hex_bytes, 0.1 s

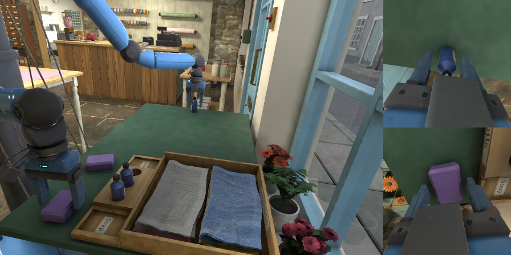R -279 375 400, 0 100 0, 100 0 -9, 74. L 37 365 1136, 0 100 0, -98 0 18, 57. Base. Camera 1189, 2 40 91, 100 -6 0

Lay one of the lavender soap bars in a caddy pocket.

8027FB81880080080036780080080080080080065C800800800
